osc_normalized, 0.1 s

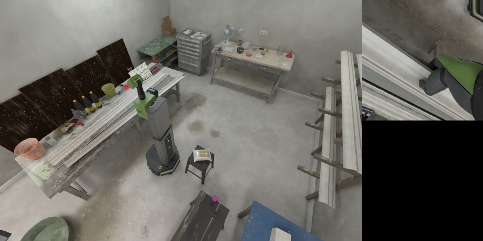R 538 -292 756, 97 -17 -16, -16 2 -99, 0, tips 19 52 118, 21 67 126, 4 67 127, -12 67 123. Base. Camera -843 798 2388, 33 -55 -76, -88 -47 -4

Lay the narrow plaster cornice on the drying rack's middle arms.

[-0.003, -0.008, 0.020, -0.007, -0.017, 0.000, 1.00, 0.000, 0.000, 0.000, 0.000, 0.000, 0.000, 0.000, 0.000, 0.000, 0.000, 0.000, 0.000, 0.000, 0.000, 0.000]
